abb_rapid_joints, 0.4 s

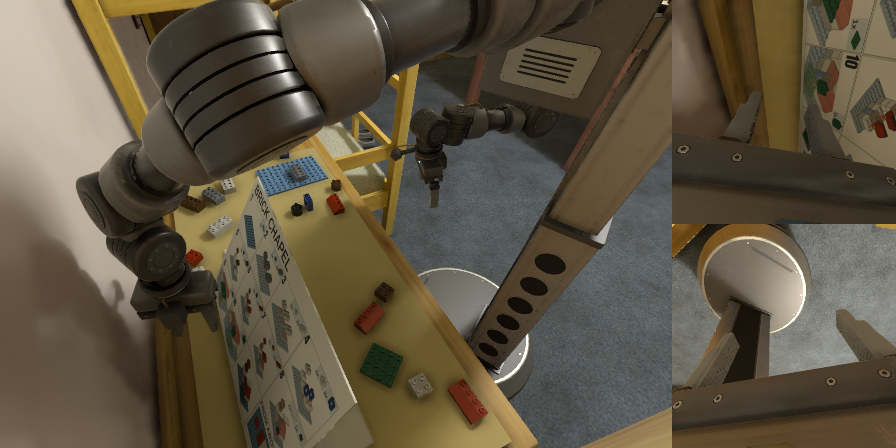R joints -2 -4 -53 97 -9 -110 20, 230 16 21, -11 -14 -98, 67 -74 3, 110. L joints 81 77 -124 71 -50 9 -135, 342 702 116, -3 2 -100, -69 -72 0, 49. Torso joints 856. Base. Camera -30 773 665, 43 -54 -72, -79 -61 -1
T_ROB_R: MoveAbsJ [-1.7,-3.9,-53.1,97.3,-9.2,-109.9,20.2], vmax, fine, tool0;
T_ROB_R: g_MoveTo 110.0;
T_ROB_L: MoveAbsJ [81.2,76.8,-124.1,71.5,-49.8,9.3,-134.8], vmax, fine, tool0;
T_ROB_L: g_MoveTo 49.4;
Set_torso [856.3];
Set_base [0.0,0.0,0.0];

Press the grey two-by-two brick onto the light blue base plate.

T_ROB_L: MoveAbsJ [78.5,86.9,-125.0,71.5,-46.0,10.9,-146.8], vmax, fine, tool0;
